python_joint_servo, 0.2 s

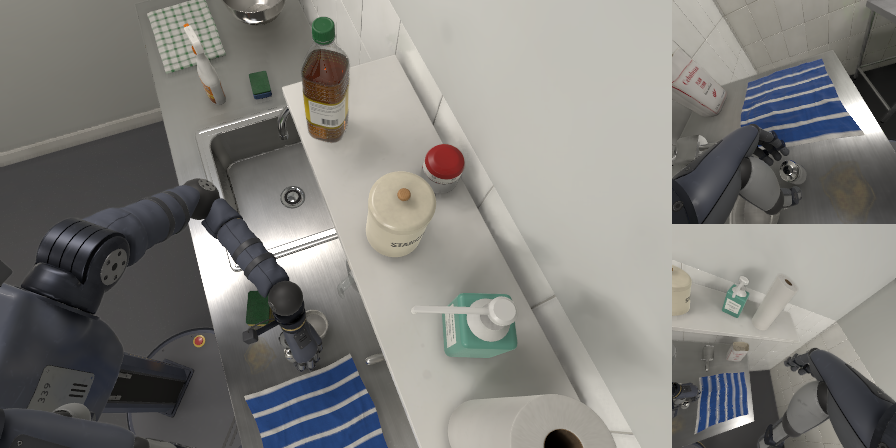R joints 155 6 -90 75 117 -99 71, 369 59 734, 0 0 -100, 100 0 0, 96, tips 15 -12 123, 21 106 124, 4 106 125, -13 107 122, -28 104 102. L joints -2 46 -21 114 54 -66 2, 376 225 67, -29 -9 -95, -82 53 20, 47, tips 16 -15 125, 21 -77 126, 4 -77 126, -12 -76 122, -28 -76 109. Torso joints 868. Camera 534 146 1176, -14 36 -92, 95 33 -1
right.servo_j([2.709, 0.104, -1.577, 1.311, 2.037, -1.734, 1.245])
right.gripper.move(0.096)
right.move_thumb(0.015, -0.012, 0.123)
right.move_index(0.021, 0.106, 0.124)
right.move_middle(0.004, 0.106, 0.125)
right.move_ring(-0.013, 0.107, 0.122)
right.move_little(-0.028, 0.104, 0.102)
left.servo_j([-0.035, 0.808, -0.359, 1.991, 0.939, -1.149, 0.026])
left.gripper.move(0.047)
left.move_thumb(0.016, -0.015, 0.125)
left.move_index(0.021, -0.077, 0.126)
left.move_middle(0.004, -0.077, 0.126)
left.move_ring(-0.012, -0.076, 0.122)
left.move_little(-0.028, -0.076, 0.109)
torso.move(0.868)

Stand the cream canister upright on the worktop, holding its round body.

right.servo_j([2.709, 0.102, -1.577, 1.309, 2.037, -1.735, 1.244])
left.servo_j([-0.034, 0.868, -0.278, 2.077, 1.019, -1.213, 0.097])
left.gripper.move(0.052)
left.move_thumb(0.015, -0.014, 0.125)
left.move_index(0.021, -0.079, 0.126)
left.move_middle(0.004, -0.080, 0.126)
left.move_ring(-0.012, -0.080, 0.122)
left.move_little(-0.027, -0.081, 0.109)
